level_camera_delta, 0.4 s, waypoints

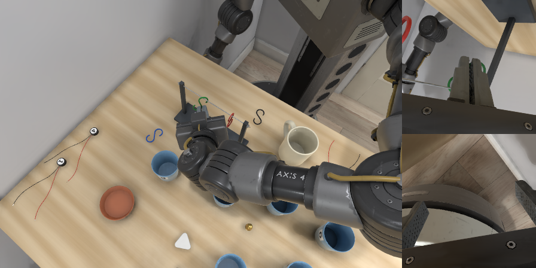R -21 1176 706, 0 100 0, -42 0 91, 110. L 5 601 348, 0 50 87, -98 18 -10, 2. Camera 1481, 0 90 43, 100 0 0

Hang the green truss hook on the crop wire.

R500500500 L500502500499500499511
